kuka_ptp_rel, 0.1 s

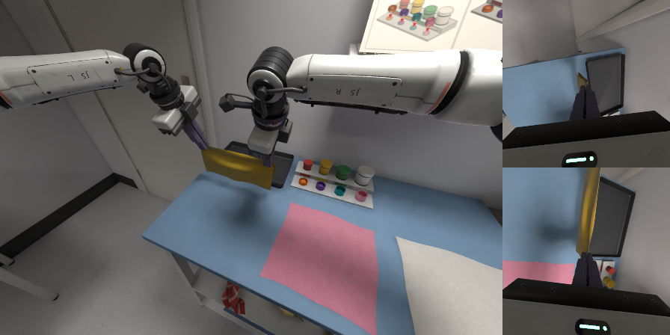R joints 109 6 -99 80 -92 81 -1, 554 20 170, 38 -1 -93, 90 -25 37, 2. L joints 111 44 -106 83 -79 68 -68, 609 227 169, 33 -18 -93, 90 -24 37, 2. Torso joints 299. Base. Head 8 40. Camera 154 12 478, 76 11 -64, 14 -99 0

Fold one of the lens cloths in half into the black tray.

R: PTP_REL {A1 0.00, A2 -0.39, A3 -0.95, A4 -1.09, A5 -2.01, A6 -0.92, A7 -0.47}
R: GRIP(3.7)
L: PTP_REL {A1 -0.95, A2 -0.85, A3 0.39, A4 -1.37, A5 -1.09, A6 -2.28, A7 -0.21}
L: GRIP(3.4)
